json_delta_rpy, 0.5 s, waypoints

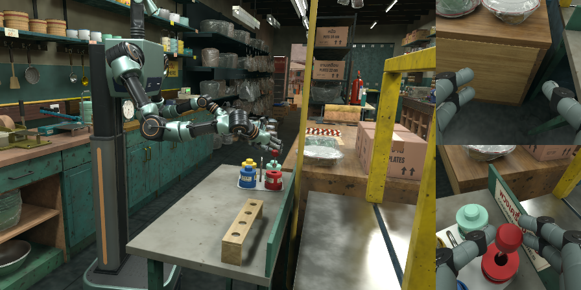R 692 -228 164, 61 59 -53, 77 -61 21, 25, tips 0 -22 146, 12 19 146, -12 22 147. L 515 269 165, 81 -12 -58, -14 -99 0, 76, tips 0 47 145, 12 -46 147, -12 -46 147. Base. Camera 589 -1471 461, -10 97 -23, 99 11 3

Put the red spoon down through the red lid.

{"right": {"position": {"x": -0.3, "y": -1.5, "z": -35.8}, "rotation": {"roll": -1.1, "pitch": 0.2, "yaw": 0.0}, "grip": 0.08, "thumb": {"thumb_x": 0.0, "thumb_y": 2.5, "thumb_z": -0.8}, "index": {"index_x": 0.0, "index_y": -0.1, "index_z": 0.0}, "middle": {"middle_x": 0.0, "middle_y": -4.0, "middle_z": -1.0}}, "left": {"position": {"x": 0.1, "y": 0.0, "z": 0.0}, "thumb": {"thumb_x": 0.0, "thumb_y": 0.3, "thumb_z": 0.0}, "index": {"index_x": 0.0, "index_y": -0.3, "index_z": 0.0}, "middle": {"middle_x": 0.0, "middle_y": -0.1, "middle_z": -0.2}}, "base": {"forward": -0.1, "left": 0.1, "turn_left": 0.0}}
